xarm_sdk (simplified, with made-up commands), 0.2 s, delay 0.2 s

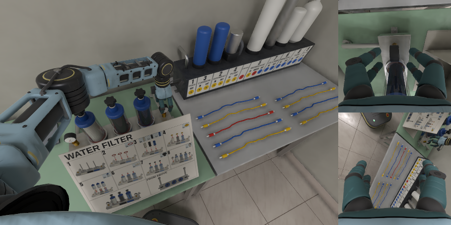R 375 -436 1254, 12 47 -88, 34 81 48, 112, tips 19 -66 131, 19 66 131, -19 66 131, -19 -66 131. L 571 157 941, 0 0 -100, -84 -55 0, 57, tips 19 37 131, 19 -36 131, -19 -36 131, -19 36 131. Base. Head 14 53. Camera 126 16 1500, 58 15 -80, 25 -97 0
right.set_servo_cartesian([374.9, -436.1, 1254.0, 151.4, -3.6, 159.1])
right.set_gripper_position(850)
right.move_thumb(18.6, -65.9, 131.1)
right.move_index(18.6, 65.7, 131.2)
right.move_middle(-18.6, 65.7, 131.2)
right.move_ring(-18.6, -65.8, 131.2)
left.set_servo_cartesian([570.9, 157.4, 940.8, -179.7, -0.1, -57.0])
left.set_gripper_position(432)
left.move_thumb(18.8, 37.4, 131.2)
left.move_index(18.6, -35.6, 131.2)
left.move_middle(-18.6, -36.1, 131.4)
left.move_ring(-18.6, 36.1, 131.1)
base.move(0.0, 0.0, 0.0)
head.move(14.2, 53.0)

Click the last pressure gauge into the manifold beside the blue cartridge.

right.set_servo_cartesian([374.9, -436.2, 1254.0, 151.4, -3.6, 159.1])
right.move_thumb(18.6, -65.8, 131.2)
right.move_ring(-18.6, -65.7, 131.2)
left.set_servo_cartesian([570.9, 157.7, 1036.4, -179.8, 0.0, -57.0])
left.set_gripper_position(494)
left.move_thumb(18.8, 41.0, 131.0)
left.move_index(18.6, -40.7, 131.0)
left.move_middle(-18.6, -41.1, 131.1)
left.move_ring(-18.6, 41.2, 130.8)
base.move(0.1, 0.2, 0.0)
head.move(14.4, 53.0)
